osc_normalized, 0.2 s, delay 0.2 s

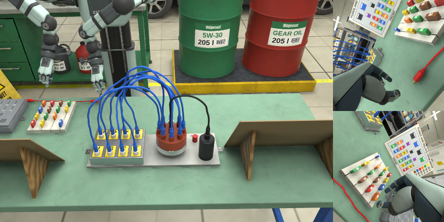R 451 -240 119, -1 -20 -98, 100 -4 0, 14, tips 13 21 105, 13 58 106, 6 36 63, -8 34 55. L 450 -7 74, 1 21 -98, -100 3 0, 14, tips 13 -21 104, 12 -58 105, 5 -37 62, -8 -34 55. Base. Camera 1595 305 856, -78 -1 -63, 1 100 -2

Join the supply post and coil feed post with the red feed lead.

[0.001, -0.002, -0.001, 0.000, 0.000, 0.000, 0.66, 0.000, 0.000, 0.000, 0.000, 0.000, 0.000, 0.000, 0.000, 0.000, 0.000, 0.000, 0.000, 0.000, 0.000, 0.000, 0.000, 0.000, 0.000, 0.65, 0.000, 0.000, 0.000, 0.000, 0.000, 0.000, 0.000, 0.000, 0.000, 0.000, 0.000, 0.000, -0.018, -0.067, 0.003]
